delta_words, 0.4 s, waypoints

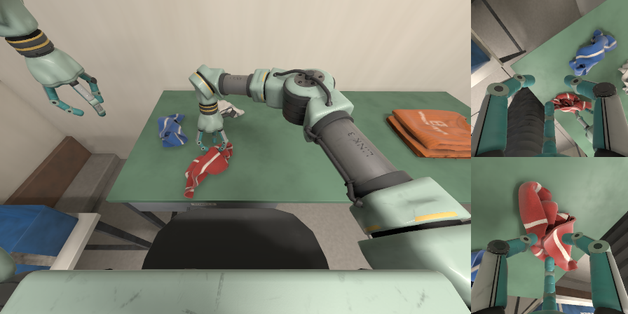R -85 464 416, 0 99 -13, 0 -13 -99, 46, tips 0 -31 147, 27 16 147, -27 16 146. L -418 275 396, -1 99 10, 3 -10 99, 55, tips 0 35 147, 31 -18 147, -31 -18 147. Base. Head 0 52. Camera 1363, 0 79 61, 100 0 0

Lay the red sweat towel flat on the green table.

R down 7 near 1 tipaway 0 open 1t500499500i500500500m500500500 L right 0t500499500i500500499m500500500 E499500
